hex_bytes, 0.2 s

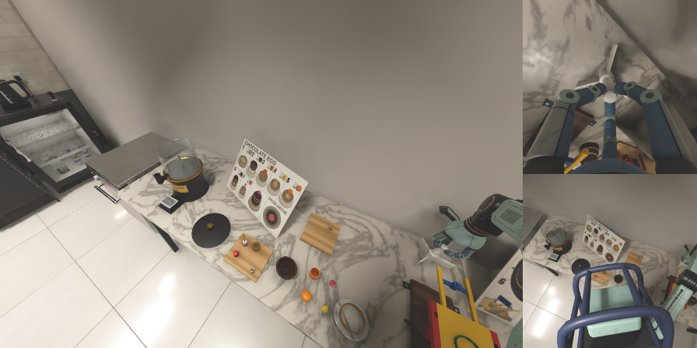R 682 641 297, 10 99 8, 93 -7 -36, 19, tips 0 -15 148, 14 8 148, -17 10 147. Base. Camera 744, 0 68 74, 100 0 0

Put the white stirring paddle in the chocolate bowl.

800800800800800800FAF80083E7C97AC7CF7BA8577DA7BB800800800
